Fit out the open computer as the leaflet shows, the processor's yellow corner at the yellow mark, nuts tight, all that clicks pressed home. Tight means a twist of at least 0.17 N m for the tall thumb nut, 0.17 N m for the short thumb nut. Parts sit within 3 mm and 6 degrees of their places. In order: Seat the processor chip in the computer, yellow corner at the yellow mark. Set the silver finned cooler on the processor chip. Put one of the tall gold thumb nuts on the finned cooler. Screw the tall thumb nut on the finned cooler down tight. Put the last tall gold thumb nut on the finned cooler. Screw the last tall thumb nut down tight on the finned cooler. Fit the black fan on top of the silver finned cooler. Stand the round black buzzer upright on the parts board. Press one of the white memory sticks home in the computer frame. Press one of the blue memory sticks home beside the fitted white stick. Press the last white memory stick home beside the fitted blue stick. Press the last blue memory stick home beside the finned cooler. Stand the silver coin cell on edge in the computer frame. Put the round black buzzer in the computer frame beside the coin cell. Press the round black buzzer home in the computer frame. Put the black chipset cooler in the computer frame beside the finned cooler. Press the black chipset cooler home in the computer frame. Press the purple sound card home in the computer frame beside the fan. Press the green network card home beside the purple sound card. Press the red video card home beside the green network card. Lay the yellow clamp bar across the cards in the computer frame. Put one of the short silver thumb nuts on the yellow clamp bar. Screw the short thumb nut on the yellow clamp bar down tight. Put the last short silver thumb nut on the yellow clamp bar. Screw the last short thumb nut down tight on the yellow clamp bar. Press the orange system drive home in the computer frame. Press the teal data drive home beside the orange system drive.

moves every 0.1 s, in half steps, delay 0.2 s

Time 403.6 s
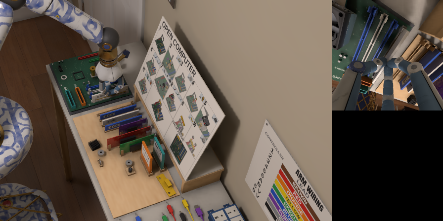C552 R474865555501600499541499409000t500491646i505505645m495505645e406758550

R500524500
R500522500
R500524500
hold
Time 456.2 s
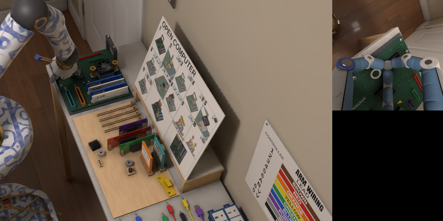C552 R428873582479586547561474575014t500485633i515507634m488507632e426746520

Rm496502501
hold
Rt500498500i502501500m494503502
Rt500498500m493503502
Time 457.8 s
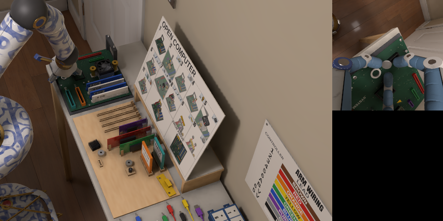C552 R428872581479586547561474575028t500481633i518509634m477513635e425745519

R503468492496494495500i499500499m506498497
R503468495490488488500m507497497
R498476501484480482500
R497486508480474477500
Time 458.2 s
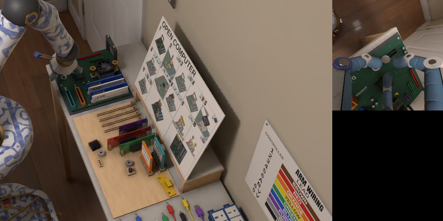C552 R429866579480588543556474579026t500481633i518509633m480511634e418740519

R496492511476470476500
R496494514475468477500
R495494512473468478500
R496494511472468480500
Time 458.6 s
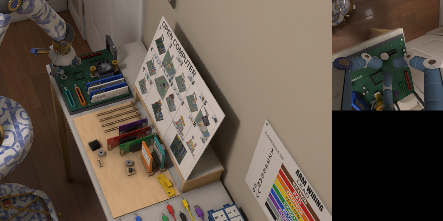C552 R428864581488596526534480592024t500481633i517509633m483510633e406738527

R496494511473470481500
R496496511476474484500
R495498507482480489500
R498500504489488494500
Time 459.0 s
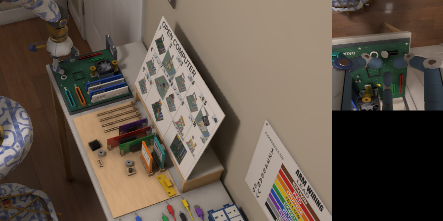C552 R428863582497600505512495599024t500481633i517509633m483510633e396740535

R500500500495494497500
hold
hold
hold
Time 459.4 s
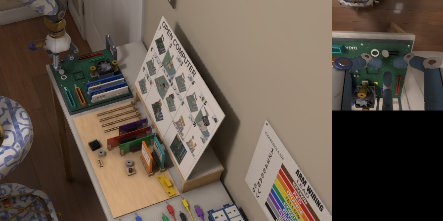C552 R428863583500600500505500600024t500481633i517509633m483510633e394741537

Rt500497502i502502502m498501502
Rt500485510i513508510m487508510
Rt500466516i533519516m467519516
Rt500447512i546527512m453527512
Rt500456505i542524504m458524504
Rt500469498
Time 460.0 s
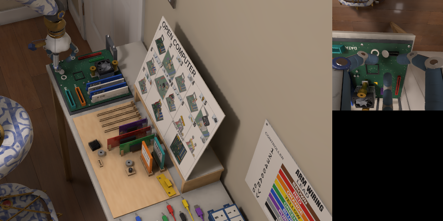C552 R428863583500600500506500600068t500459646i537521646m463521647e394741537

hold
hold
hold
R500498500496496498500t500510500i496498500m504498500
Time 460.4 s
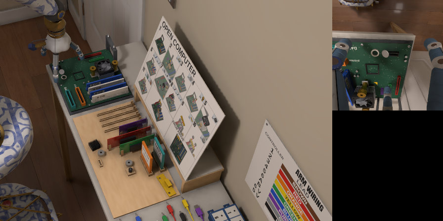C552 R428863583500600500506500600142t500419647i570540647m430541647e394741537

R500498500492492497500t500513500i491495500m509495500
R498500501489490496500t500512500i490495500m509495500
R498500501489490496500t500508499i491495499m509495499
R500498500489490496500t500506500i491495499m508495499
